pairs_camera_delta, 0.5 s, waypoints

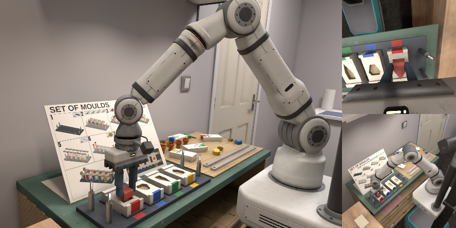R -124 207 697, -6 98 18, -67 10 -73, 32. Base. Camera 1286, 6 -98 -18

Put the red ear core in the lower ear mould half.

position x=-1 y=+7 z=+3 rotation rx=+0.0 ry=+0.7 rz=+0.1 grip=-4 | base forward=+0 left=+0 turn_left=+0.0
